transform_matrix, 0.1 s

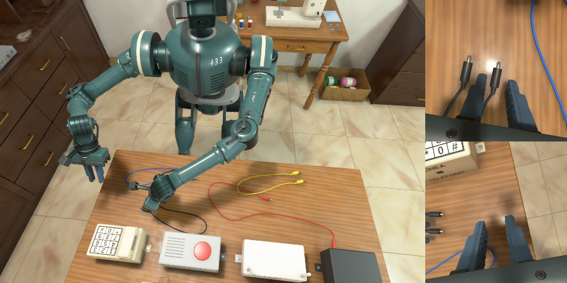R 497 -322 148, 42 0 -91, 0 -100 0, 24. L 512 -150 33, -10 -43 -90, -97 23 0, 24. Base. Camera 793 133 888, -55 -8 -83, -11 99 -2
right matrix: 0.907 -0.004 0.420 0.497 -0.002 -1.000 -0.004 -0.322 0.420 0.003 -0.907 0.148; gripper: 0.024
left matrix: -0.206 -0.974 -0.097 0.512 -0.873 0.227 -0.432 -0.150 0.443 -0.004 -0.897 0.033; gripper: 0.024
base: 0.000 0.000 0.000

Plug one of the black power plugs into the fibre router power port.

right matrix: 0.907 -0.003 0.421 0.497 -0.002 -1.000 -0.004 -0.322 0.421 0.003 -0.907 0.148
left matrix: -0.205 -0.974 -0.094 0.512 -0.873 0.226 -0.433 -0.155 0.443 -0.007 -0.896 0.018
